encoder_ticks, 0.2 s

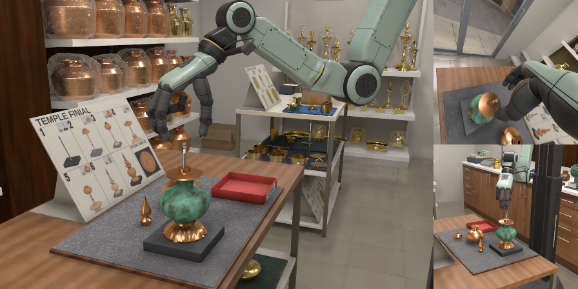R joints -36 17 105 1 -85 -2, 540 364 278, 0 0 -100, 78 62 0, 64, tips 19 14 149, 30 98 150, 8 97 150, -14 48 79. Torso joints 824. Camera 204 1152 476, 30 -92 -26, -95 -32 1
1639,2240,3242,2065,1081,2022,64,19,14,149,30,98,150,8,97,150,-14,48,79,824

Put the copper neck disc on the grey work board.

1640,2240,3240,2067,1083,2023,63,19,14,149,30,97,150,8,96,150,-14,48,79,824
